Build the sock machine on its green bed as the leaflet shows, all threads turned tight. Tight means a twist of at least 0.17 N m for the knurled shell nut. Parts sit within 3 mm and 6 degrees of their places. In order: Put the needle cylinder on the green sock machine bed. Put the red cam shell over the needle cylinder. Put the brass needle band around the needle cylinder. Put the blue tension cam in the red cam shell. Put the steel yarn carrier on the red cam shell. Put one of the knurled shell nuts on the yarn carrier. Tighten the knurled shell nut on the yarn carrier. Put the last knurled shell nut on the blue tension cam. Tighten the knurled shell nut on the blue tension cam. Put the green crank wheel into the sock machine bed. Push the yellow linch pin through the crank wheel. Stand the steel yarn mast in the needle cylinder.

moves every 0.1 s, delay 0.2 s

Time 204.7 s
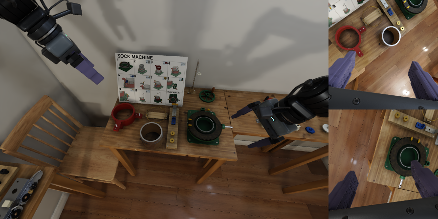C553 R566606308466593513466475591094e627538234 L446571340539592510558484420094e393519261

hold
B500505505
B500518516
B500534530
B500544539
B500545540
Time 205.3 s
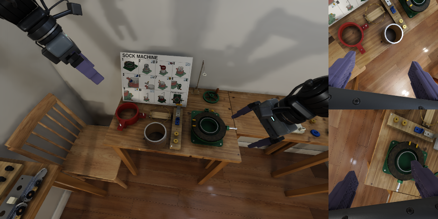C553 R567606308466593513466475591094e627538234 L446571340539592510558484420094e393519261

B500538534
B500524521
hold
hold
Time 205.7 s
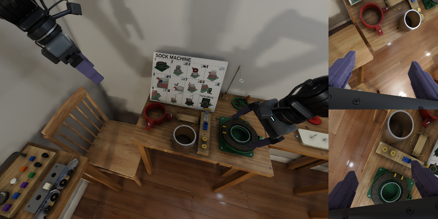C553 R566606308466593513466475591094e628538234 L446571340539592510558484420094e393519261

hold
hold
hold
hold
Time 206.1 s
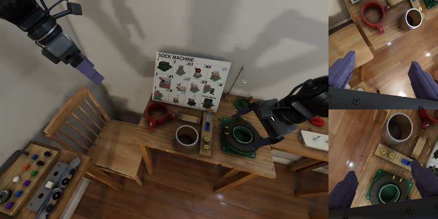C553 R566606308466593513466475591094e627538234 L446571340539592510558484420094e393519261

R491507506499507502496 L504508501501498500496
R481513512498515504492 L508516501503496499492
R478516513498517504500 L509518501504495499500
R478516513499517504487 L509518501504495499492
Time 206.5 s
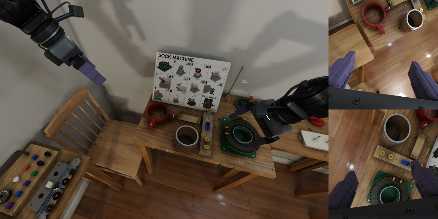C553 R562609311465592516477475594094e626539236 L448575340539591513560485422090e390522262

R478515513499518504500 L510519502503495499500
R478515513499518504493 L511520502503495498496
R479515512499518504500 L511520502504494498500
R479515511499518504496 L510520501504494499496
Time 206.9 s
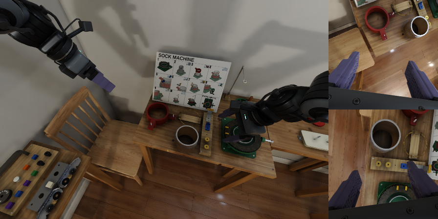C553 R552616317465591523505477597077e624543243 L452583341539590521566488426078e385528262

R480514511500518504500 L510521501504495499500
R481514511500518504496e489504515 L510520502504495498496
R480514509500518504500 L510521502504495499500
R481514508500518503495 L510521502504495499497
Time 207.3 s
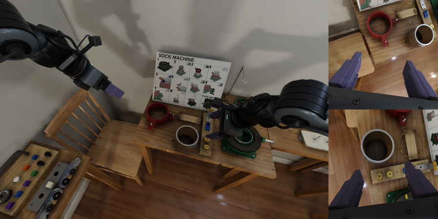C553 R543622322467589532533479592069e619545250 L457592341539587529572491431070e382533263

R482514508501518503500 L511521501504495499500
R482512508501518503496 L510520501504495499496
R483512506501518503500 L510520501504495498500e501506504
R484512505501518504496 L510521502504494498496
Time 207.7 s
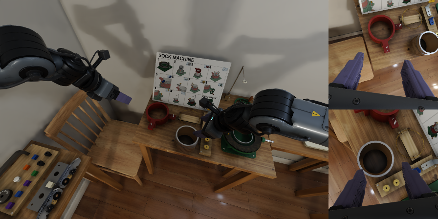C553 R535628325473587540558481579060e613548257 L462602342537585538577494437063e381537265

R484511504502518504500 L510521502504494499500
R485511504502518503496 L511520501504495499496
R486510503502518503500 L510520501504495499500
R487510502502518504500e477502515 L510520501504495499500
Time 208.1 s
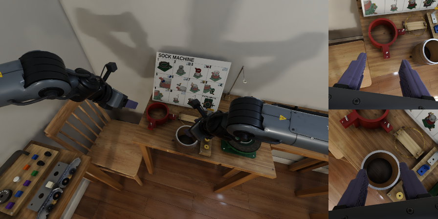C553 R528633327481585549579483560052e605551264 L466611343535582546582496444055e383540268

R488509502502518504500 L510520501504495499500
R489508501502518503500 L510520502504495499495
R489508500503518503500 L509521501504495499500
R490507499503518504497 L510521501504494498500
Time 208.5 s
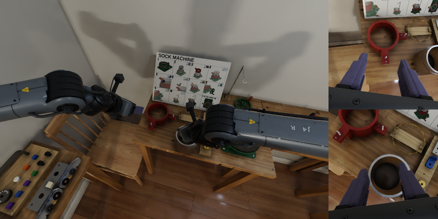C553 R522638328491583555593487535052e595552271 L471620344532578553587498450050e386544272

R491507498503518504500 L509520501504494498500e511506510
R492506498503518504500 L510519501504495499500e513506511
R493505497503517505500 L509519501504495499500e513510512
R494505497504516504500e472498507 L509520501504494499500
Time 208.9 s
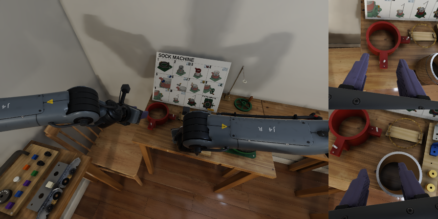C553 R518640328502580560599492508052e583555276 L475629344529574560591499458050e390547277

R495505497503515504500e469490505 L508519501504494499500
R495503497503514504500e472489503 L508516501504495499500
R497502497502510503500e478493502 L508515501504495499500
R499502498501507502500e485495501 L507515501504495499500
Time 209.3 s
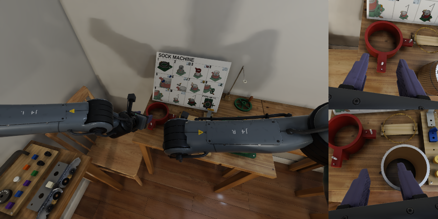C553 R516642326511577563599498484049e571552278 L479637345525570567594500466050e396552282

L505509500
hold
hold
hold
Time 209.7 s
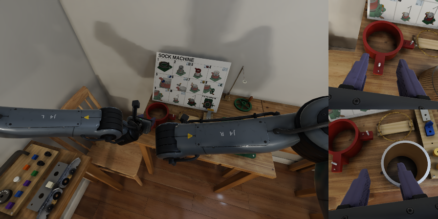C553 R516643326514577563598500478049e568551279 L481641345522567571595500470050e400555285

R500506504494498500497
R501511508487495501493
R502512510485494502500
R501512509485494503489
R500512508485494503500
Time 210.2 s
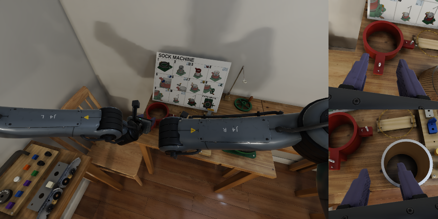C553 R516646328511584553598499483049e572553278 L481641345522567571595500470050e400555285

R501511508486494502500
R501507505491496502500
hold
hold
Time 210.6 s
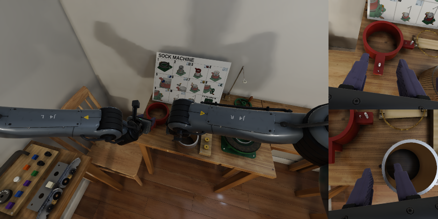C553 R516651332504594535600499491038e574557279 L481641345522567571595500470050e400555285

hold
R500512501
R501526501501500500500
R501531499e495515503
